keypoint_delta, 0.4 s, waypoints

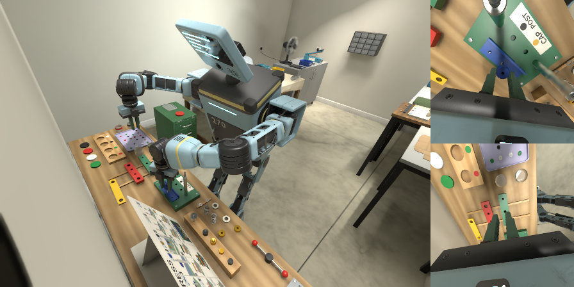R -378 540 885, 0 100 2, 75 -1 66, 15. L -185 686 627, 0 100 -1, 95 0 -33, 26. Base. Camera 761, 3 58 82, 100 -5 0

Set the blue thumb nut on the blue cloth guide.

R500500500 L501511502493501506502499503
